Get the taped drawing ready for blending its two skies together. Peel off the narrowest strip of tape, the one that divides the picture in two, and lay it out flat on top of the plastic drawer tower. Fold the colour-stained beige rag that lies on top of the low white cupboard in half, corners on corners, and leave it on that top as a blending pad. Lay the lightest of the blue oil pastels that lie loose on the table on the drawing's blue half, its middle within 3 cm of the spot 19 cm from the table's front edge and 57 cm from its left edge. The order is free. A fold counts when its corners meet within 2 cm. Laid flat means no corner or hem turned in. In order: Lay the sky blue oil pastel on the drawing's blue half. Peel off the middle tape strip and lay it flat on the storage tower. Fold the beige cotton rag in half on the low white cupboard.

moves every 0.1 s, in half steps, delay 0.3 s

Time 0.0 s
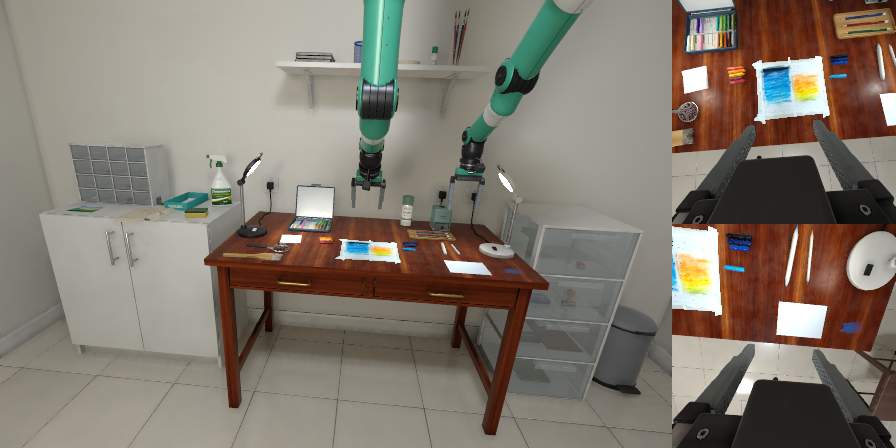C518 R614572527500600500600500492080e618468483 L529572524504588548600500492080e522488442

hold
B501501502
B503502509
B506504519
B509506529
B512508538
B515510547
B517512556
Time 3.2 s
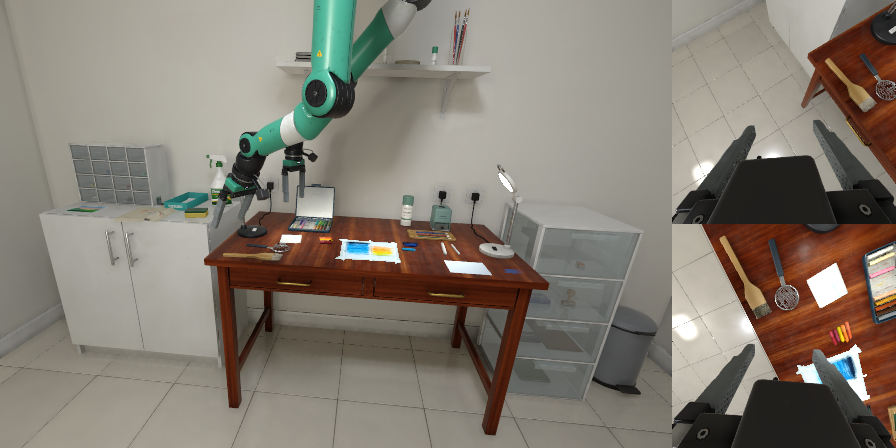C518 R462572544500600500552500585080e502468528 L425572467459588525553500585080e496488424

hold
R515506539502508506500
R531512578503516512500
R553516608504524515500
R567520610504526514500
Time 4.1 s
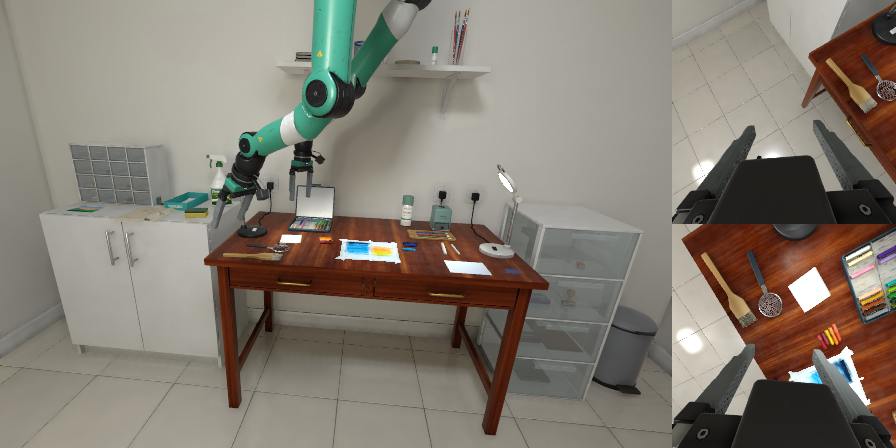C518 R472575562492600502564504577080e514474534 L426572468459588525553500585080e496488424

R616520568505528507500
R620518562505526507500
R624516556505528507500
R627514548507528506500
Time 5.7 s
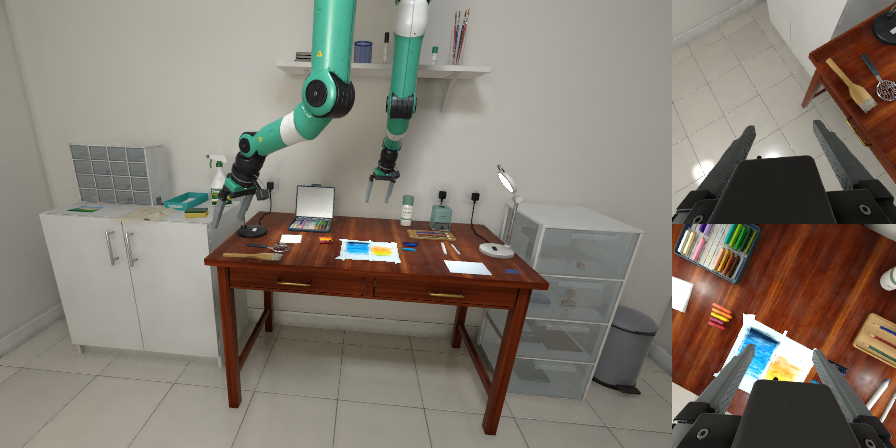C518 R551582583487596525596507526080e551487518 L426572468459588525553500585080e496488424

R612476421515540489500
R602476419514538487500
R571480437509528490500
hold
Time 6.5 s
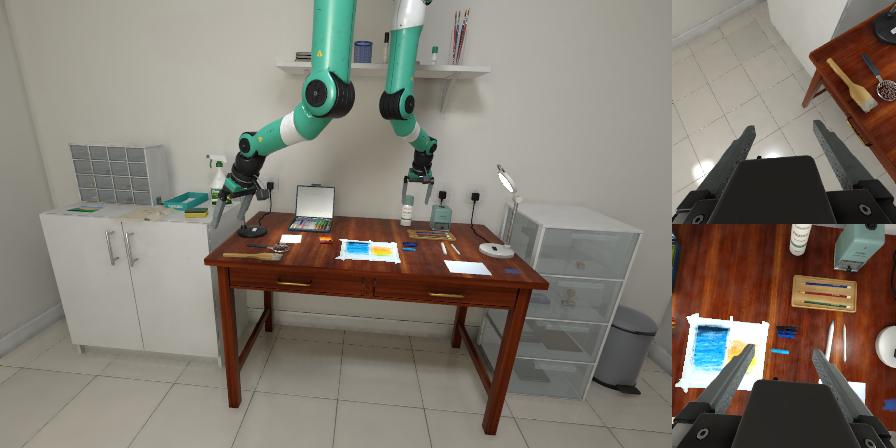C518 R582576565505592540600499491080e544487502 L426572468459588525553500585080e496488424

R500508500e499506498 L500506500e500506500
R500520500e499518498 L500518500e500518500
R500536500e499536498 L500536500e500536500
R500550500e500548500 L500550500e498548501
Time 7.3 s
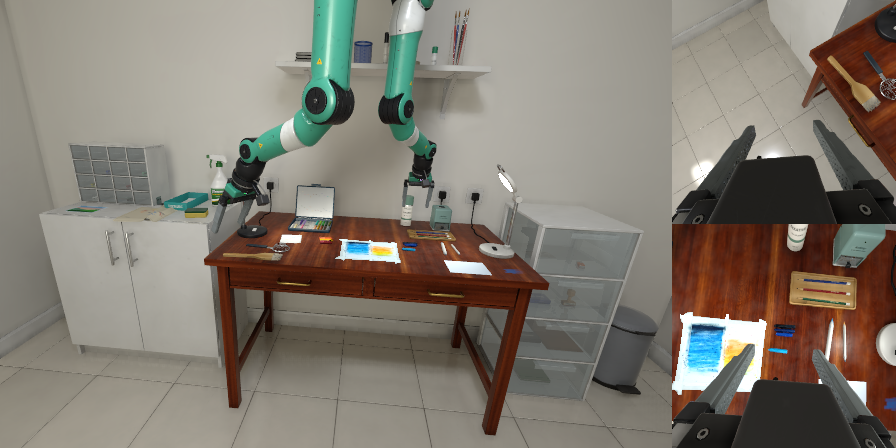C518 R582582565505592539600498491080e544494502 L426578468459588525553500585080e496494424

R500554500e499556498 L500556500e500556500
R500556500e499556498 L500554500e500556500
R500554500e499556498 L500554500e502556499
R500558500e500556500 L500556500e500556500
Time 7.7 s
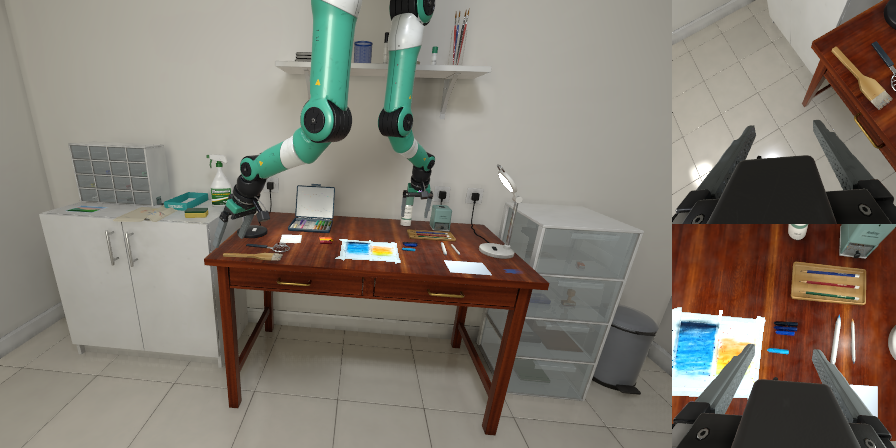C518 R582593565505592539600498491080e544503503 L426589468459588525553500585080e495503425

R500554500e499556498 L500556500e500556500
R500556500e500556500 L500556500e500556500
R500554500e499556498 L500554500e500556500
R500554500e500556500 L500554500e502556499
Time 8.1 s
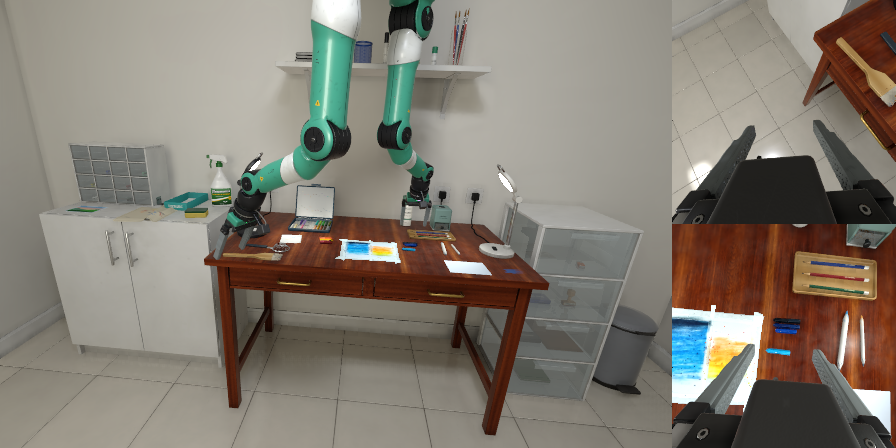C518 R582601565505592539600498491080e544512503 L426597468459588525553500585080e495512425

R500548500e497556497 L500548500e504556498
R500536500e495548493 L500538500e507550495
R500522500
hold
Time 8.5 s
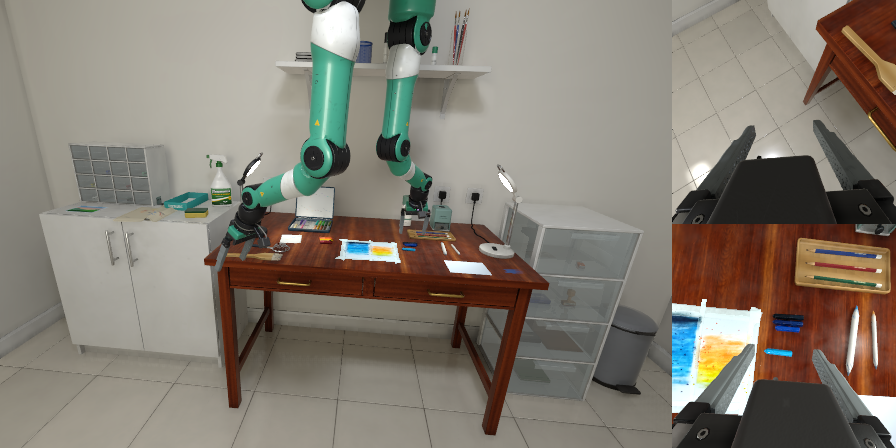C518 R582610565505592539600498491080e544521503 L426606468459588525553500585080e495521425

hold
hold
hold
hold
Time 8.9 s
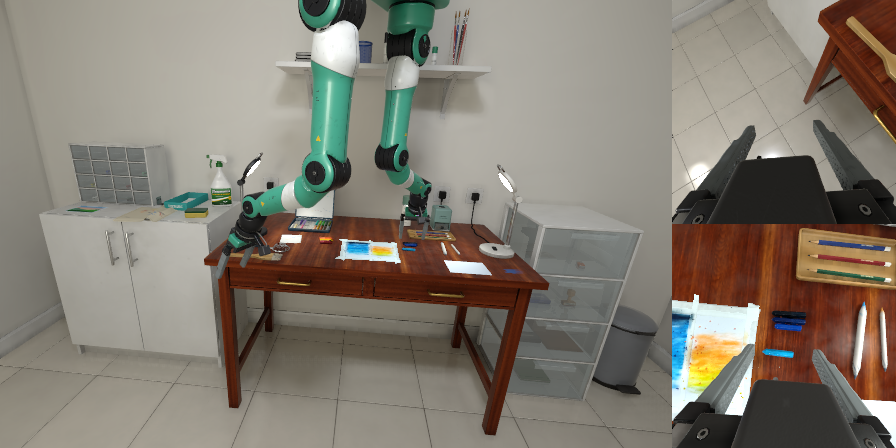C518 R582614565505592539600498491080e544525502 L426609468459588525553500585080e496526424

R497524497490502502500
R493546494482504503500
R491562493475504507500
R491560493476504506500
R492548492482502503500
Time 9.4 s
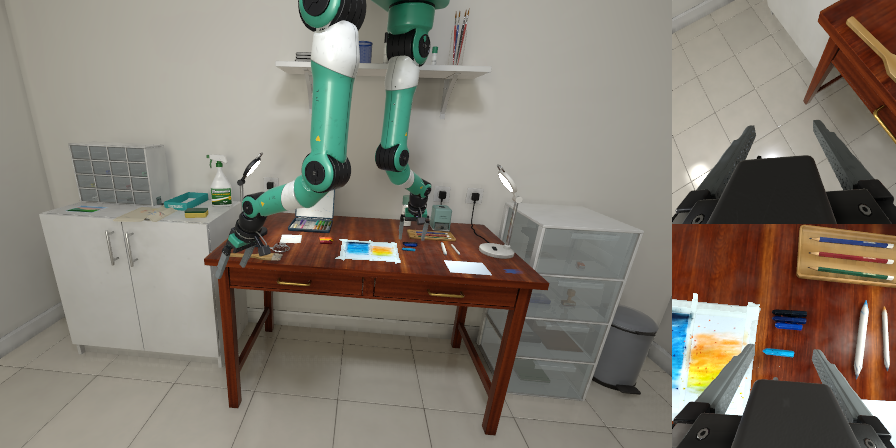C518 R581618564505594534599499490080e545525504 L426609468459588525553500585080e496525424

R496534495490502502500
hold
R500508500
hold
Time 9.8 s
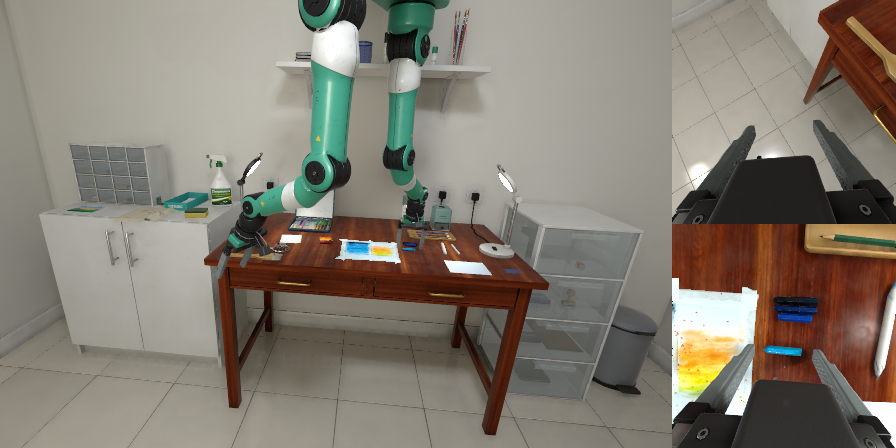C518 R580625563503597525599500489080e551525511 L426609468459588525553500585080e496525424

R500502500500500500494
R500500500
hold
R500500500500500500494
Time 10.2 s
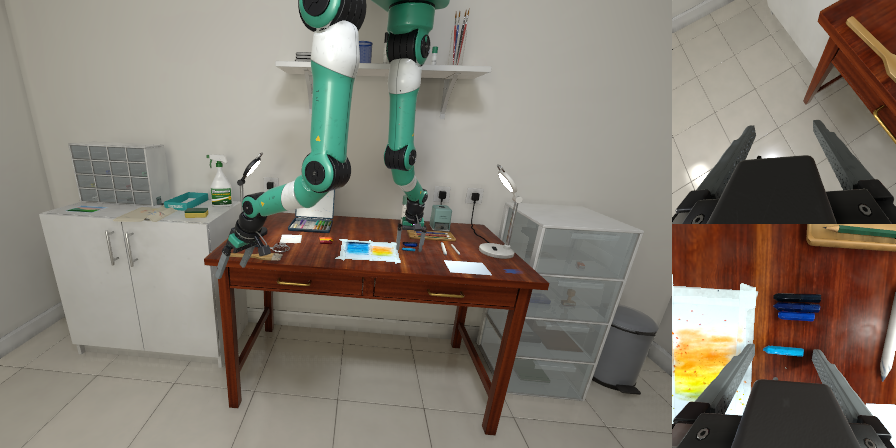C518 R580626563503597525599500488080e552525512 L426609468459588525553500585080e496525424

hold
R500500500500500500494
hold
R500500500500500500494
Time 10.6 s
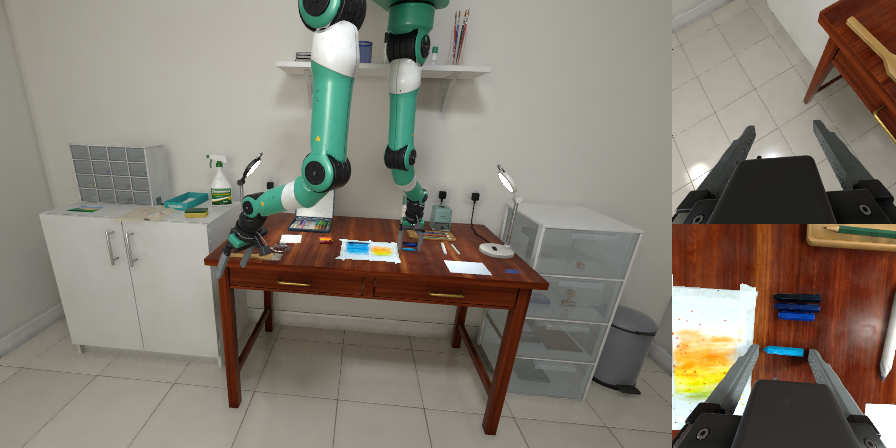C518 R580626563503597525599500488068e552525512 L426609468459588525553500585080e496525424

hold
R500500500500500500494
hold
R500500500500500500494
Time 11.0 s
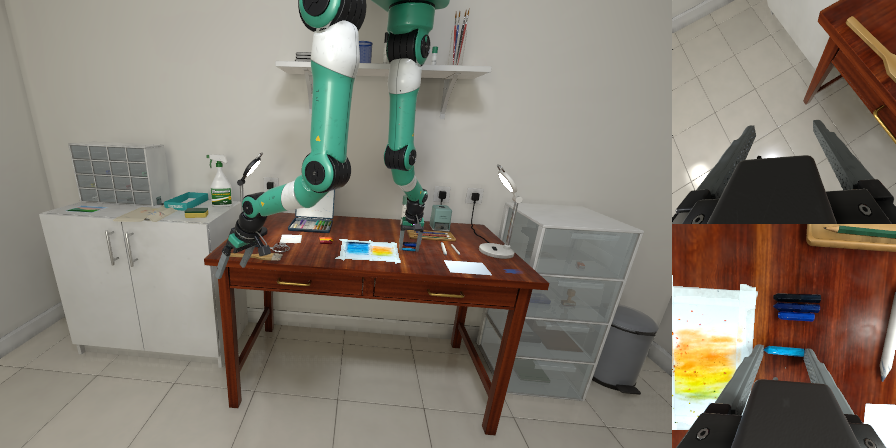C518 R580626563503597525599500488056e552525512 L426609468459588525553500585080e496525424

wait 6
R494472501502500495500
R480446500504498489500
R447442499505484491500
R417460499505470496500
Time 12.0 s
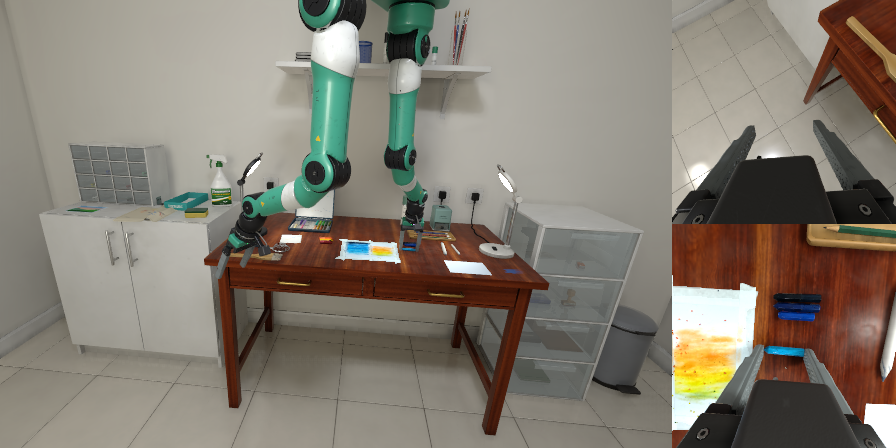C518 R580626563503597525599500488056e551525511 L426609468459588525553500585080e496525424

R389482500503456501500
R374494500500452504500
R365498499499450507500
R362500498499450507500
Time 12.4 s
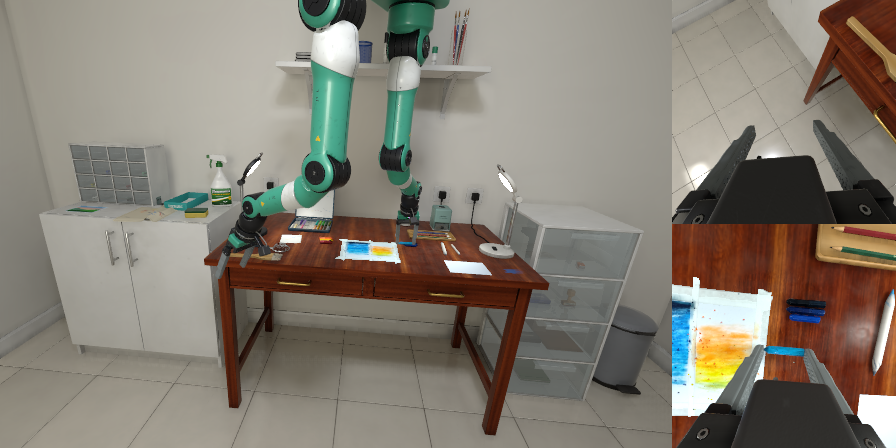C518 R572618563505596527600495497056e546525500 L426610468459588525553500585080e496525424

R359500497499450507500
R361500497499450507500
R368502498499450507500
R379510498499452507500
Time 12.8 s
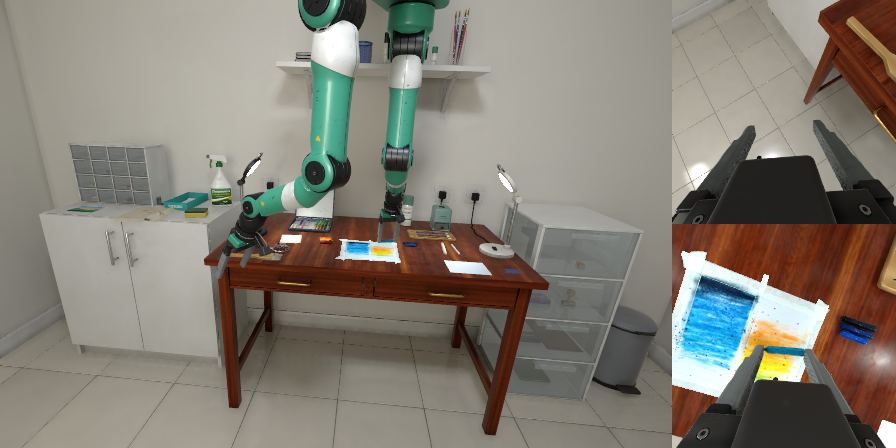C518 R551618563496596526597497524056e549524496 L426610468459588525553500585080e496525424

R410530497497466503500
R441548499496482500500
R471548499
R489534500497498497500
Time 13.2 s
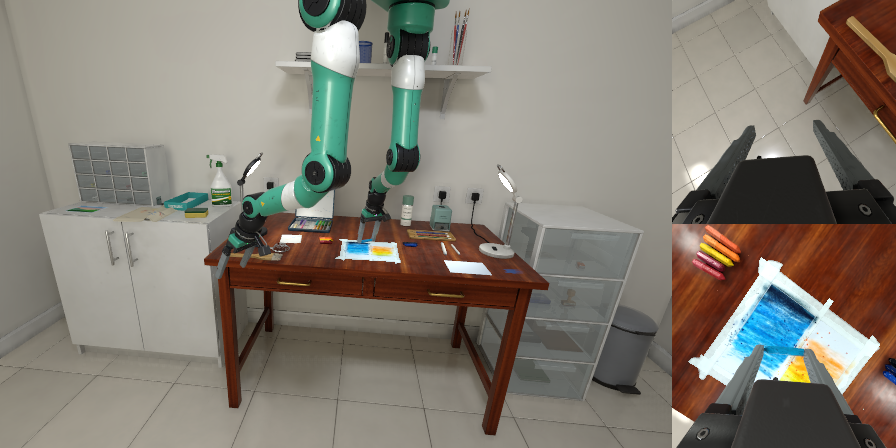C518 R530619563487596524587500549056e552525501 L426609468459588525553500585080e496525424

R497518499
hold
hold
hold
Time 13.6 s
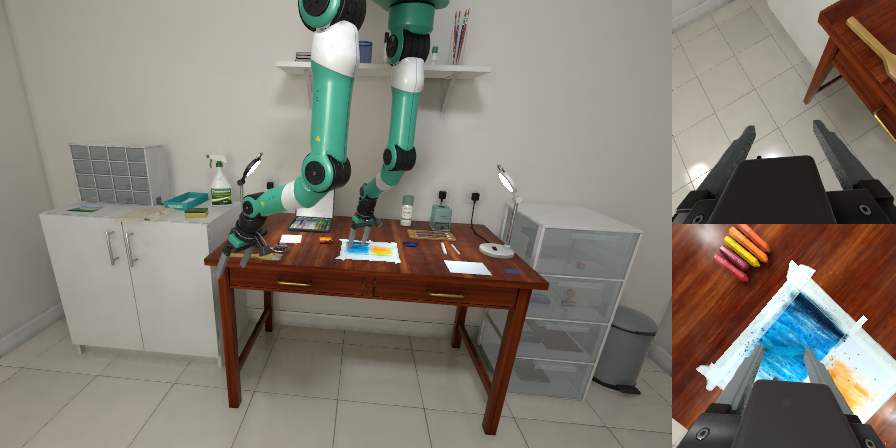C518 R525626562487597521585500553056e550525507 L426609468459588525553500585080e496525424

hold
R500500500500500500514
hold
hold
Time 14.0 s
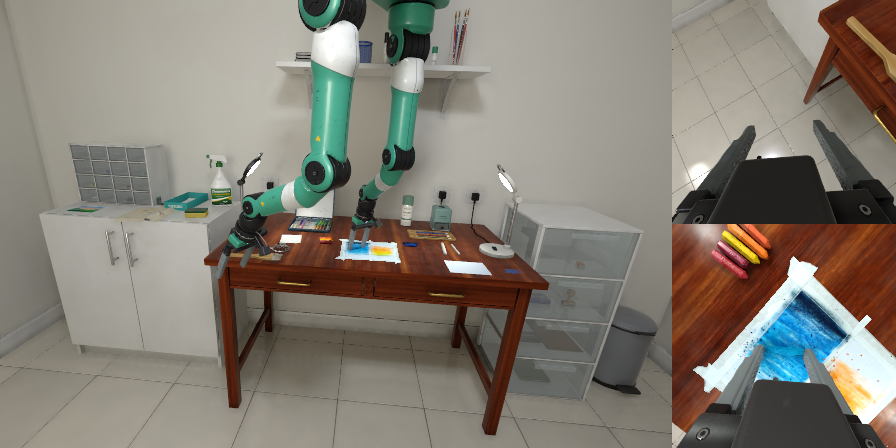C518 R525626562487597521584500554056e550525508 L426610468459588525553500585080e496525424

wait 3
R500492500503502501500
R500478500503504503500
R499466498506506504500
R500460500507508506500
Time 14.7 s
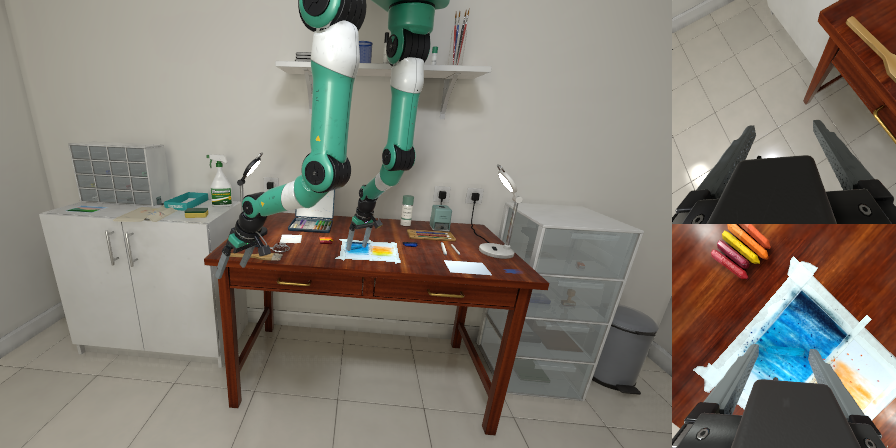C518 R525626562487597521584500554070e550525507 L426610468459588525553500585080e496525424

R500466500507508506500
R500478500
R500490500503502501500
hold
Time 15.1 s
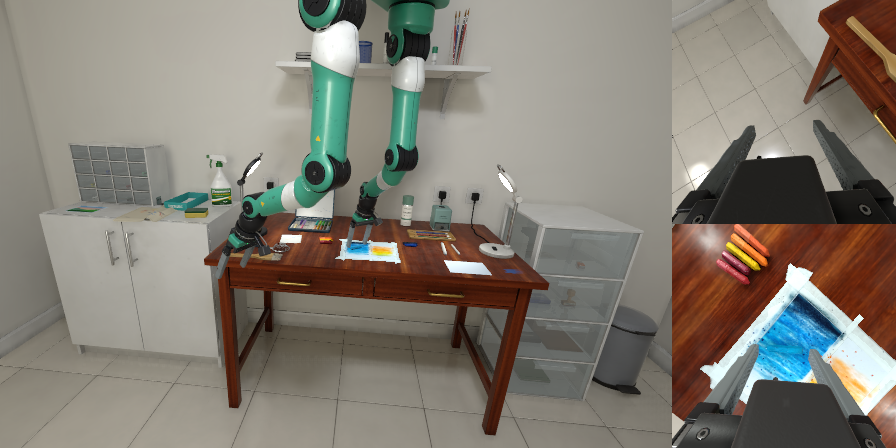C518 R525621562486596524586500551070e552525501 L426610468459588525553500585080e496525424

hold
hold
R515498524500514500470
R529498548500526500500
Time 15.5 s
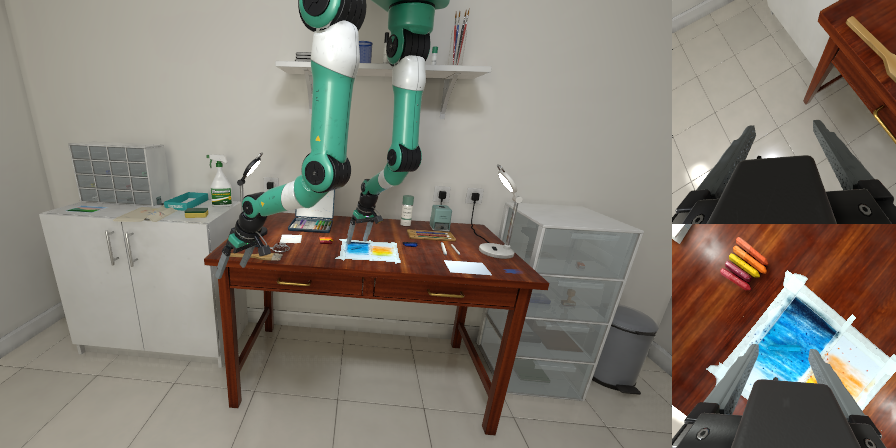C518 R525619562485595526587500549070e553525500 L426609468459588525553500585080e496525424

R541496570500538500500
R545496574500542500472
R546498572500544500500
R545502570499544498500
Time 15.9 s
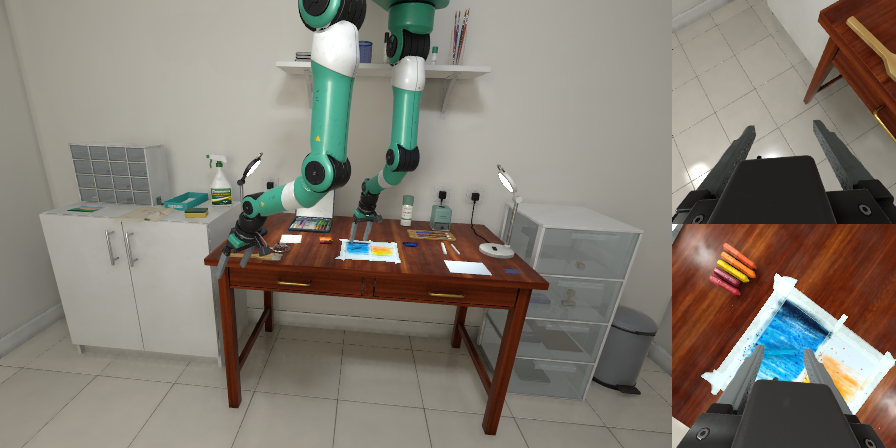C518 R528619568488595527592500540040e551525503 L426609468459588525553500585080e496525424

R544506568497542499500
R544508566495542498500
R542512562493542499500
R540514557493540499500
